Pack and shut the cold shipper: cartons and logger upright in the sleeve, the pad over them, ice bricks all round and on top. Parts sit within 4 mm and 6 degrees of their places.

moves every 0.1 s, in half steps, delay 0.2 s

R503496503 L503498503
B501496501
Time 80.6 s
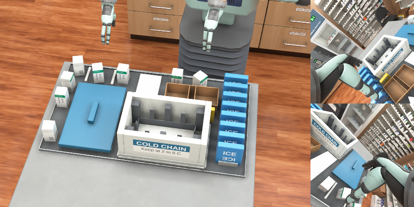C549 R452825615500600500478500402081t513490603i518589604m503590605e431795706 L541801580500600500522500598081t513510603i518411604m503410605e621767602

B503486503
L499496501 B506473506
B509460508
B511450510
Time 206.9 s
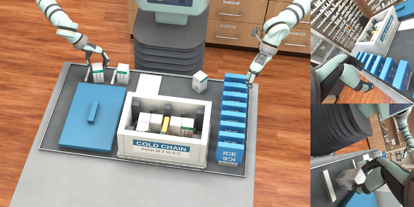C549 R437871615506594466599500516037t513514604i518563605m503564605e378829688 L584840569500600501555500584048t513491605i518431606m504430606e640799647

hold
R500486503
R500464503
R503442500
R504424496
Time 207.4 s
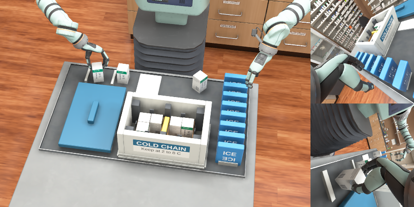C549 R437868615506594466599500516037t513514605i518563605m503564605e378827688 L584840569500600501555500584048t513491605i518431606m504430606e640799647

R508410490500502500500
R515402481
R524404467501504499500
R532412455500506497500
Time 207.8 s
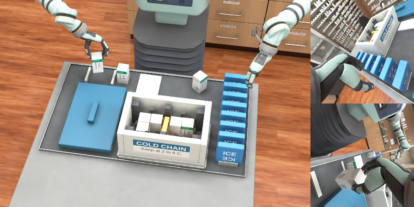C549 R439849613505594466599500515037t513514605i518563605m503564605e377816683 L584840569500600501555500584048t513491605i518431606m504430606e640799647

R541424441499506499500
R550438430499508499500
R556454425499510499500
R559470420497510500500
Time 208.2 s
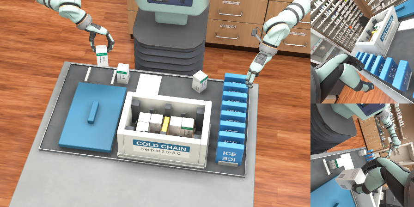C549 R446834602504594467599500511037t513514605i518563605m503564605e379814670 L584840569500600501555500584048t513491605i518431606m504430606e640800647

R562482417497510500500
R564492416497510500500
R561496415497510500500
R561500415497510500500
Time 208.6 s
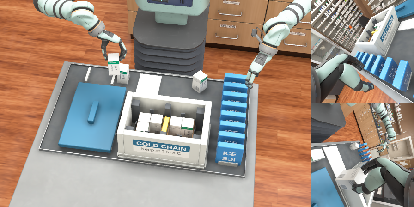C549 R461829582501594467600500503037t513514605i518563605m503564605e392814643 L584840569500600501555500584048t513491605i518431606m504430606e640799647

R561502415497510500500
R563500414497512500500
R563500414497512500500
R561502415497510500500
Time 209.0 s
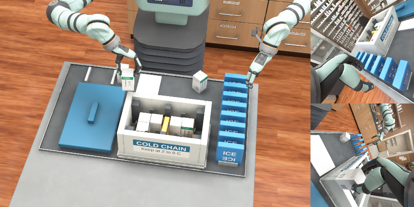C549 R475829563498594467600500496037t513514605i518563605m503564605e408813627 L584840569500600501555500584048t513491605i518431606m504430606e640799647

R560502414497510500500
R560502414496510498500
R554516422496510498500
R544540436497510500500
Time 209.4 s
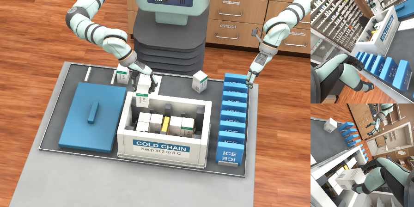C549 R488829543496594467599500488037t513514605i518563605m503564605e429810616 L584840569500600501555500584048t513491605i518431606m504430606e640799647

R531554456
R514552479
R500536497
hold
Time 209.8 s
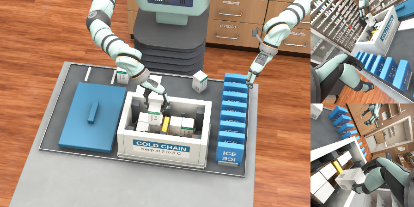C549 R496839533494594467599500484037t513514605i518563605m503564605e443811613 L584840569500600501555500584048t513491605i518431606m504430606e640799647

R496502504
hold
hold
hold
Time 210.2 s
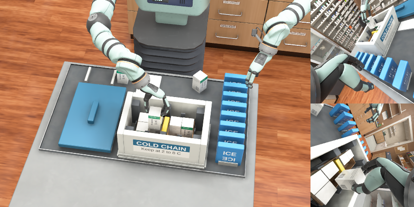C549 R496841533495594466599500484037t513514605i518563605m503564605e443813613 L584840569500600501555500584048t513491605i518431606m504430606e640799647

Rt502513498i499491498
hold
R497496506
R497496506
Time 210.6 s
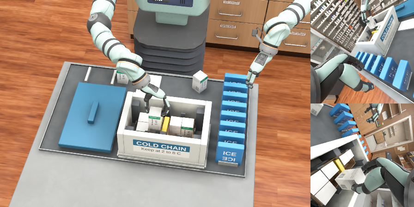C549 R496841533495594466599500484037t514514605i517563605m503563605e443813613 L584840569500600501555500584048t513491605i518431606m504430606e640799647

hold
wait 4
R497498503499498501500
R497500503497494503500
R499506501t500513498m500496500
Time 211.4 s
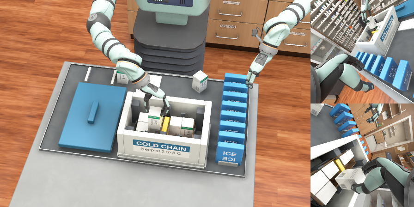C549 R496841533494594466599500484037t514514605i517563605m503563605e443813613 L584840569500600501555500584048t513491605i518431606m504430606e640799647

R500512503
R498512504
R498510504
R498512504
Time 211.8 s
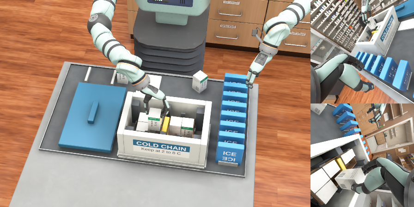C549 R496844533494594465599501487037t514514605i517563605m503563605e443814613 L584840569500600501555500584048t513491605i518431606m504430606e640799647

R497516506
R494514508
R492512510t499513498
R494510508
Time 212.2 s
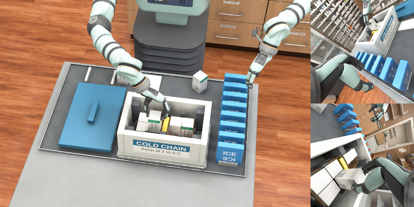C549 R495847533494593465599501487037t514514605i517563605m503563606e442817613 L584840569500600501555500584048t513491605i518431606m504430606e640799647

R497508506
R498508504
R497510503
R497510503
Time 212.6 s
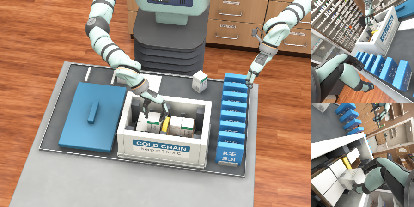C549 R495850534494593465599501487037t513514605i517563605m503563606e441819614 L584840569500600501555500584048t513491605i518431606m504430606e640799647

R498508504
R498504504
hold
hold
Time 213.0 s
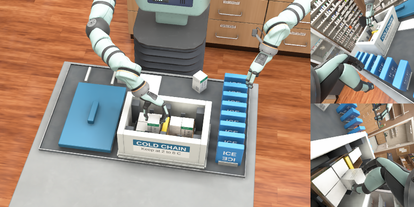C549 R495853533494594465599501487037t513514605i517563605m503563606e441820614 L584840569500600501555500584048t513491605i518431606m504430606e640799647

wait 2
R498524504496500498500
R498548504493500495500
R498538504
R498518504497500497500
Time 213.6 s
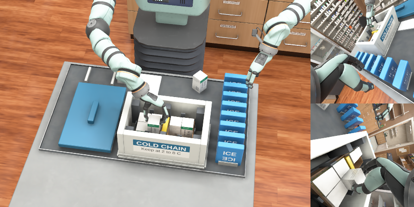C549 R495857534495593463599500487037t513514605i517563605m503563606e440824615 L584840569500600501555500584048t513491605i518431606m504430606e640799647

R498504504
hold
hold
hold
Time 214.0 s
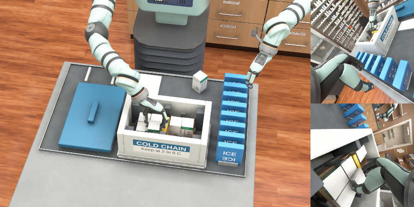C549 R495861534497592462599498487037t512514605i517563605m503563606e439826616 L584840569500600501555500584048t513491605i518431606m504430606e640799647

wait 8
Rt501510498i500494499
Rt501504500i500498500m500498500
Rt500499500i500501500m500501500
Rt500499500i500501500
Rt500499500i500502500m500502500
Rt500498500i500502500m500502500
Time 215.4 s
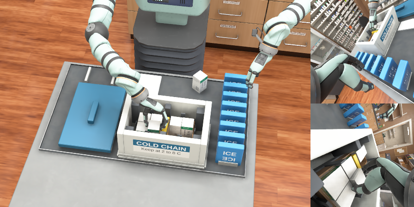C549 R495861534497592462599498487040t512512605i517564605m503565606e439826615 L584840569500600501555500584048t513491605i518431606m504430606e640799647

Rt500496500i500505500m500505500
Rt501496500i500505500
Rt501496500
R500498503i501504500
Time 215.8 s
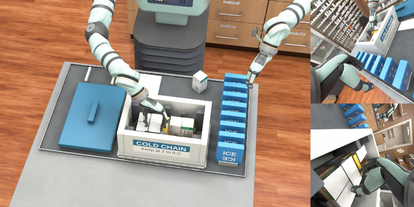C549 R495861534497592462599498487046t512510604i517567605m503569606e439826616 L584840569500600501555500584048t513491605i518431606m504430606e640799647

Rt501498500i501504500
hold
Rt502499500i501505500
Rt502500500m500499500
hold
Ri501505500
R498494504t501501500i501505500 L496496504t500502500i500498500m500498500
R497474506m500500499 L477500510497506500500
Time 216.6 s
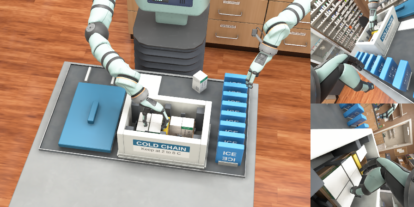C549 R495861533497592462599498487049t513508604i518569605m503569606e440826615 L584840569500600501555500584048t513491605i518431606m504430606e640799647

R491450508500502500500t500501500i500501500 L454502520497512500500
R469436522503512497500t499501500i499498500 L430504530497518500500
R447432540506520495500i499497500 L412508536496524498500
R425450554507526493500 L403508539496526498500
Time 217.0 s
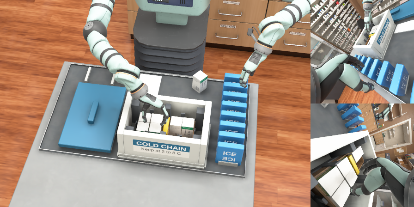C549 R492853535496593463598497483050t513509604i518572605m503569605e434823616 L575841572500600499562501579051t512493605i518429606m504429606e640802644

R413470562510532493500i500498500e400488542 L402508540496528498500
R410480565512534492500 L402510540496528498500
R412480563512534492500 L403510539497526500500
R412480563512534492500 L403510539497526500500
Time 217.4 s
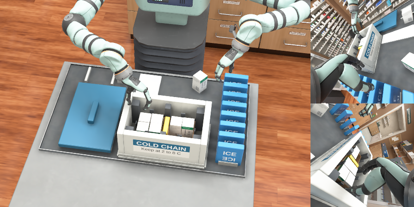C549 R475845548493595470592494461048t513509604i518569605m503569605e413820625 L554844580501600495576502564051t512493605i518429606m504429606e635812632

R410480565512534492500 L403510539496528498500
R410482565512534492500 L403510539496528498500
R410480565512534492500 L402510540497526500500
R410480565510534491500 L402510540497526500500
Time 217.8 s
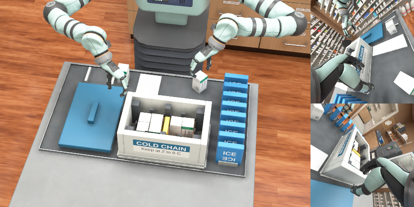C549 R458842560492597478580493441048t513509604i518569605m503569605e399818635 L535846587501600493587502550051t512493605i518429606m504429606e626818621

R410480565512534492500 L404508540496528498500
R410480565510532493500 L406508539494528500500e409532453
R410480565510534493500 L406510539496528501500
R412480566512534492500 L406510539497526500500
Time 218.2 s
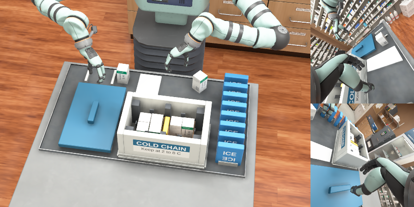C549 R436838575494599488560494420048t513509604i518569605m503569605e383809658 L511849596501599489596502528051t512493605i518429606m504429606e604825605

R413480565512534492500 L406510539496526498500
R416488562510532493500 L406510539494528500500
R423498555510530493500 L406510539496528501500e403522491
R451514536507520496500 L407510538497526500500e402520496
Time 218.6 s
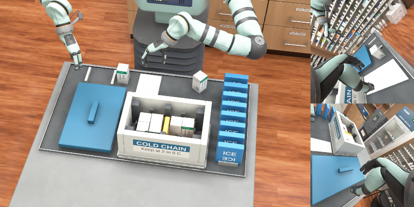C549 R419835588498600496541497409048t513509604i518569605m503569605e379801673 L492852603500599487599501510051t512493605i518429606m504429606e588828599

R481528517 L409512536497526500500
R495520507501502499500 L416520532496524501500
R500504503500502500500 L428526527496520501500
L455530519499514501500
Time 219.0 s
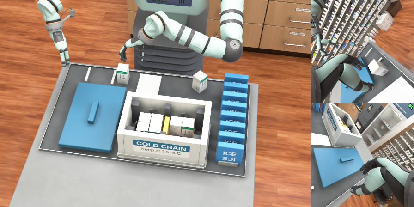C549 R410839594501600500529500404048t513509604i518569605m503569605e378794686 L468856612498599484599500488051t512493605i518429606m504429606e561831598

L484532509
L500520503
hold
L503498500
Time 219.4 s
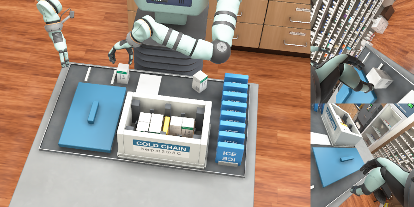C549 R410839594500600500529500404048t513509604i518569605m503569605e378793686 L462863614497599483598500481051t512493605i518429606m504429606e555835601

hold
hold
hold
R506496500
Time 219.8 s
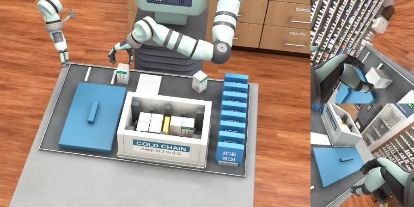C549 R410839594500600500529500404048t513509604i518569605m503569605e378793686 L462863614497599483598500482051t512493605i518429606m504429606e555836601

R508496500
hold
L503496500
R501496501
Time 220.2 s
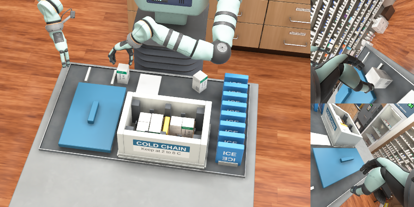C549 R411839594500600500529500404048t513509604i518569605m503569605e378794685 L462863614497599483598500482051t512493605i518429606m504429606e556836601

hold
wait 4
L503516503499502501500
L504534504497502500500
L504538502
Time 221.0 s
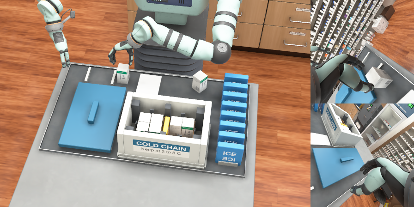C549 R410839594500600500529500404048t513509604i518569605m503569605e378794685 L462863614497599483598500481051t512493605i518429606m504429606e556836601

L503532500e504528513
L503518503
hold
hold
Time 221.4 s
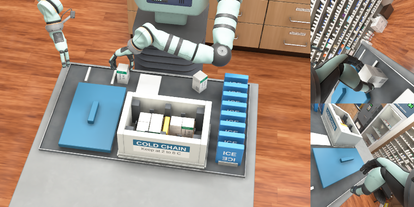C549 R410839594500600500529500404048t513509604i518569605m503569605e378794685 L462871614497598482598500481051t512493605i518429606m504429606e557842603

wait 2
Lt500496500i500504500m500505500
hold
Lt500496500m500505500
Lt500496500i500505500m500506500
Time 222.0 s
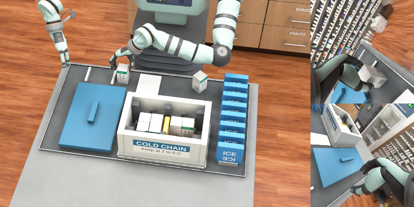C549 R410839594500600500529500404048t513509604i518569605m503569605e378794685 L462871614497598482598500481046t513490605i518431606m504432606e557842603

Lt500496500i500505500m500506500
Lt500496500i500505500m500506500
Lt500501500i500506500m500500499
Lt500497499i500503499m500502499
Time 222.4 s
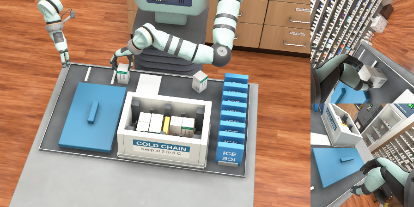C549 R410839594500600500529500404048t513509604i518569605m503569605e378794685 L462871614497598482598500481039t513488605i518436606m504437606e557842603

Lt500491499i500504499m500503499
Lt501485498i499506499m500505499
Li499507499
Lt501486498i499508499m500506499
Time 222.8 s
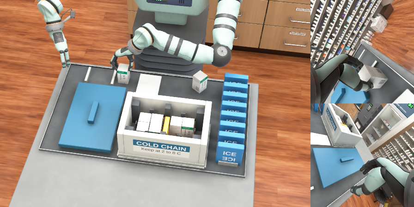C549 R410839594500600500529500404048t513509604i518569605m503569605e378794685 L462872614497598482598500481038t513488605i518437605m504437605e557842603

Li500509498
hold
hold
L503476500
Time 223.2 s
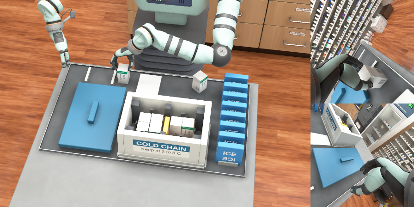C549 R410839594500600500529500404048t513509604i518569605m503569605e378794685 L462871614497598482598500481037t513487605i518438605m504438605e557842603

L503450500
L506430497
L507414493
L515404484
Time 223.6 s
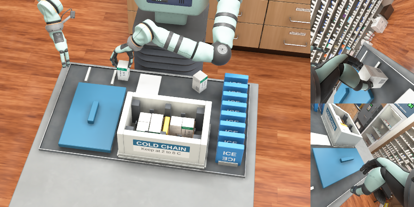C549 R410839594500600500529500404048t513509604i518569605m503569605e378794685 L463863614497598482598500481037t513487605i518438605m504438606e556836601

L523400474e510438481
L533406459
L542418446
L552434432
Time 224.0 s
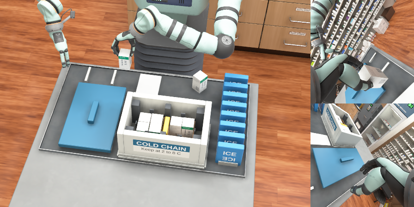C549 R410839594500600500529500404048t513509604i518569605m503569605e378794685 L467842607497598482598500481037t513487605i518438605m504438606e559822596

L556450422500498500500
L561468418
L562482417
L564492413500498500500
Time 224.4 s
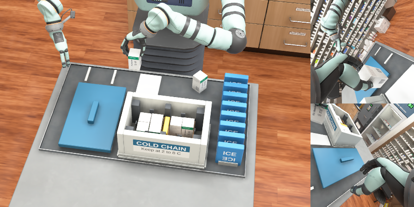C549 R410839594500600500529500404048t513509604i518569605m503569605e378794685 L479831591497598483598500481037t513487605i518438605m504438606e570816595

L564498413e534514505
L564502413
L564504413
L564502413499498499500
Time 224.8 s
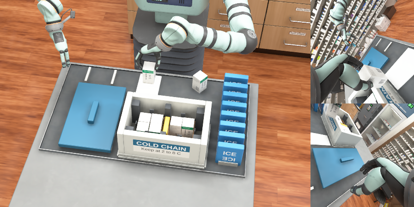C549 R410839594500600500529500404048t513509604i518569605m503569605e378794685 L492831571496599483598501482037t513487605i518438605m504438606e578818596

L564500413
L565502414500498500500
L565502414
L564502413
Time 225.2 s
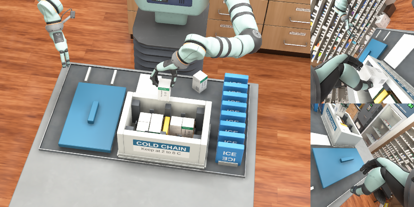C549 R410839594500600500529500404048t513509604i518569605m503569605e378794685 L506832552496599484599501483037t513487605i518438605m504438606e581817596

L561504415
L552522429499498499500
L541540447
L524544470
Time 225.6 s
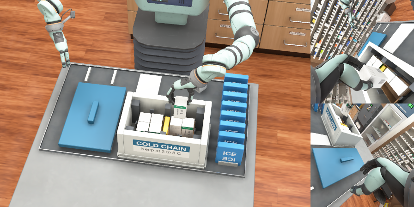C549 R410839594500600500529500404048t513509604i518569605m503569605e378794686 L519835533496599484599501483037t513487605i518438605m504438606e576813595

L509540489
L503524500
hold
hold
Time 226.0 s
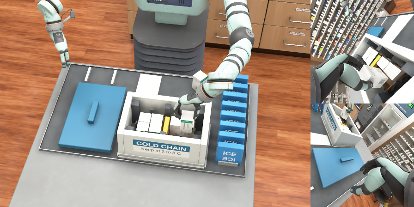C549 R410839594500600500529500404048t513509604i518569605m503569605e378793686 L522843529497599484599501484037t513487605i518438605m504438606e573814595

hold
hold
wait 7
L501504501494500500500
L503508500490502501500
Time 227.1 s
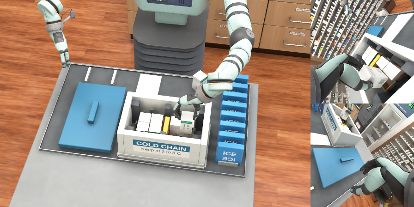C549 R410839594500600500529500404048t513509604i518569605m503569605e378794686 L522844529497599484599500484037t513487605i518438605m504438606e574815595

L503508500
L503506503497502500500
L501510504
L503514503t500487498i500507499m500506498
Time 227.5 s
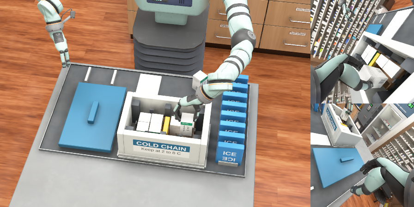C549 R411839594500600500529500404048t513509604i518569605m503569605e378794686 L522846528497598479599500483037t513487605i518438605m504438606e575817595

L503514506
L504510510
L505510509
L503508506
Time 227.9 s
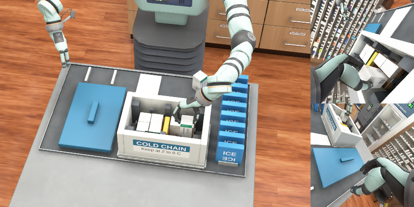C549 R410839594500600500529500404048t513509604i518569605m503569605e378794686 L522849529497598479598499482037t513487605i518438605m504438605e576820596

L503508503
L503510503
L501510501
L501508501
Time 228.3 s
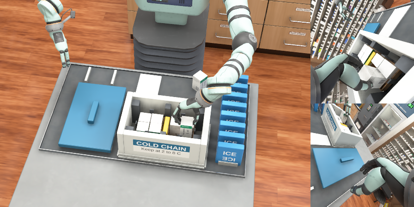C549 R410839594500600500529500404048t513509604i518569605m503569605e378794686 L523852529497598479598499482037t513487605i518438605m504438605e577822596

L503504503
hold
L503498503
hold
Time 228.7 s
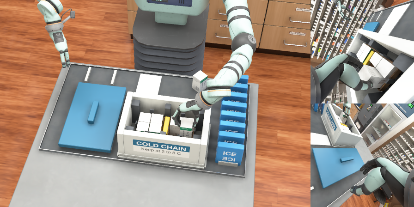C549 R410839594500600500529500404048t513509604i518569605m503569605e378794686 L522854529497598479598499482037t513487605i518438605m504438605e577823596

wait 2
L503516503
L504536502503500500500
L506544497
L504542499503498500500
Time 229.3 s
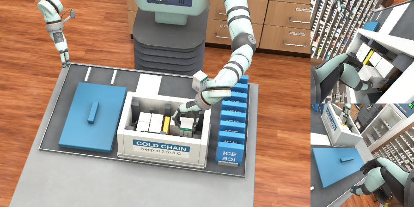C549 R410839594500600500529500404048t513509604i518569605m503569605e378794686 L522857529497598479598499482037t513487605i518438605m504438605e576824597

L503530500
L503514500500500500500
L503504503
hold
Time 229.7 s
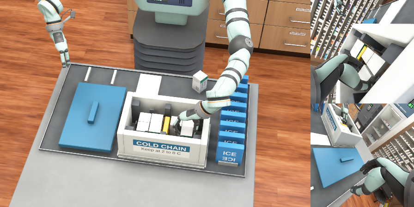C549 R410839594500600500529500404048t513509604i518569605m503569605e378794686 L523865528497598481599500483037t513487605i518438605m504438605e574827597

L501498501
L501498501
hold
hold
